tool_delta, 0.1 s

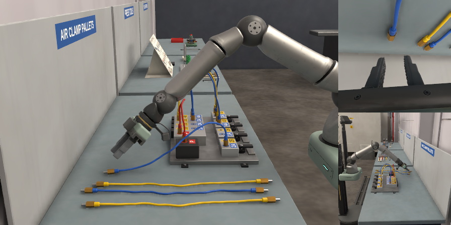R -177 477 1106, -70 67 -24, 32 0 -95, 31. Base. Camera 552, -1 30 95, 100 2 0

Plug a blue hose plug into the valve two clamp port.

R500499500500500500500 B500500500
